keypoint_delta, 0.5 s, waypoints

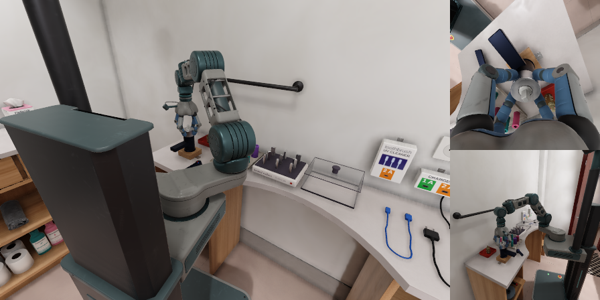R -182 414 977, 0 100 0, 42 0 91, 48, tips 0 -32 157, 33 0 156, 0 35 157, -34 0 157. Base. Camera 1351, 1 47 88, 100 -1 0

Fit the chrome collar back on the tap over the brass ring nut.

R501499499491500485505500516t500488500i511500501m500511501r489500500 B500500500
